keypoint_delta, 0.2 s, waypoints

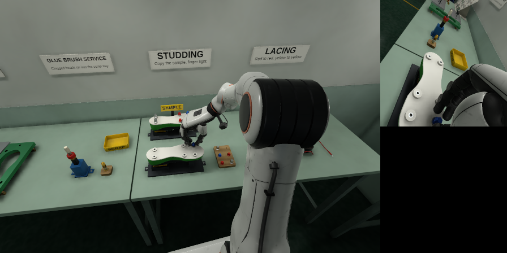R 16 614 577, 0 100 2, -99 0 16, 15, tips 21 48 177, 34 85 178, 9 85 178, -14 57 94, -30 55 85. Base. Camera 761, 0 67 75, 100 0 0

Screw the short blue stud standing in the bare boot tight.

R501502502493500505506500487t500503500i500496500m500495500r500500500l500500500 B500500500
